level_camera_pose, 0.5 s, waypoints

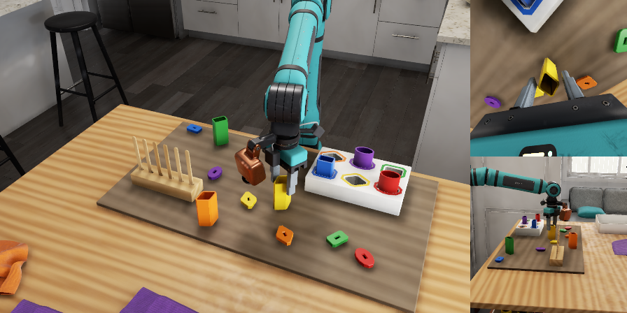R 92 696 839, 0 100 0, 55 0 -83, 50. Camera 1652, -2 59 81, 100 4 0
R523674460500600500555500417050

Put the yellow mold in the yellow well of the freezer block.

R523675460500600500555500417003
